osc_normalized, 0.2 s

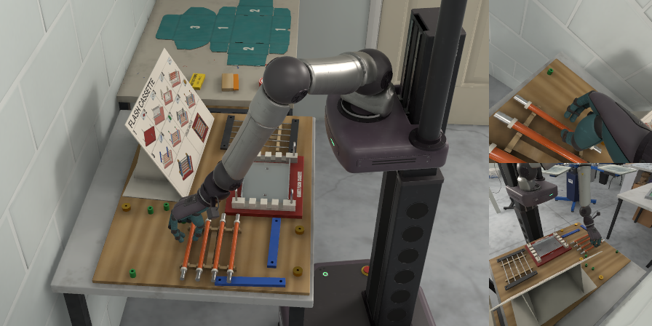R 539 136 58, 0 0 -100, 98 -18 0, 21, tips 15 28 124, 24 64 125, 7 64 126, -10 40 66, -21 39 60. Base. Camera 482 1424 1345, -6 -77 -63, -100 9 -1

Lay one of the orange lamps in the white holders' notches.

[-0.002, 0.000, -0.072, -0.007, -0.011, 0.001, 0.79, 0.007, 0.052, -0.013, -0.006, -0.027, -0.007, -0.007, -0.028, -0.013, 0.000, 0.006, -0.012, -0.002, 0.000, -0.013, 0.000, 0.000, 0.000]
